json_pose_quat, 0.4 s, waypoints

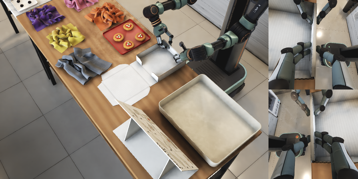R 510 -45 836, -9 67 -74, 99 1 -11, 4, tips 0 -11 142, 12 9 143, -12 11 145. L 509 49 831, -9 -66 -75, -99 0 12, 9, tips 0 13 143, 12 -12 143, -12 -14 145. Base. Camera 1364 824 2133, -32 -47 -82, -81 59 -3
{"right": {"position": [0.510, -0.045, 0.836], "rotation": [0.291, -0.672, -0.647, -0.213], "gripper": 0.004, "thumb": [0.000, -0.011, 0.142], "index": [0.012, 0.009, 0.143], "middle": [-0.012, 0.011, 0.145]}, "left": {"position": [0.509, 0.049, 0.831], "rotation": [0.290, 0.675, -0.646, 0.208], "gripper": 0.009, "thumb": [0.000, 0.013, 0.143], "index": [0.012, -0.012, 0.143], "middle": [-0.012, -0.014, 0.145]}, "base": [0.000, 0.000, 0.000]}

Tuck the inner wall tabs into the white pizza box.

{"right": {"position": [0.511, -0.046, 0.830], "rotation": [0.290, -0.675, -0.646, -0.208], "gripper": 0.000, "thumb": [0.000, 0.007, 0.133], "index": [0.012, -0.001, 0.139], "middle": [-0.012, 0.005, 0.143]}, "left": {"position": [0.514, 0.048, 0.866], "gripper": 0.027, "thumb": [0.000, 0.023, 0.145], "index": [0.012, -0.022, 0.146], "middle": [-0.012, -0.023, 0.146]}}
